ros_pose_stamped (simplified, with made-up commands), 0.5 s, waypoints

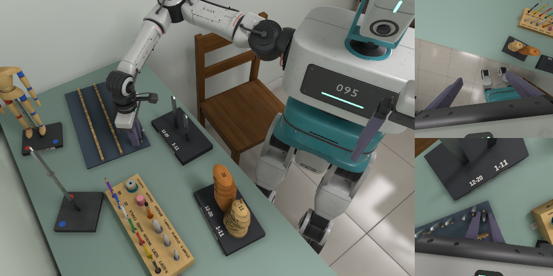R 330 -547 28, -1 -1 -100, 89 45 -1, 21. L 349 128 418, 0 0 -100, 0 -100 0, 128. Base. Camera 761 -12 884, -52 -31 -80, -51 86 0
right_pose: {position: {x: 0.3303, y: -0.5474, z: 0.0275}, orientation: {x: -0.523, y: -0.852, z: 0.004, w: 0.001}}
right_gripper: {position: 0.0208}
left_pose: {position: {x: 0.3493, y: 0.1285, z: 0.4175}, orientation: {x: 1.000, y: 0.000, z: 0.000, w: 0.001}}
left_gripper: {position: 0.1280}
base: {forward: 0.0000, left: 0.0000, turn_left: 0.000}

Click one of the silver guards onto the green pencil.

right_pose: {position: {x: 0.3303, y: -0.5474, z: 0.0255}, orientation: {x: -0.523, y: -0.852, z: 0.000, w: -0.001}}
right_gripper: {position: 0.0000}
left_pose: {position: {x: 0.3498, y: 0.1286, z: 0.4174}, orientation: {x: 1.000, y: 0.000, z: -0.001, w: 0.000}}
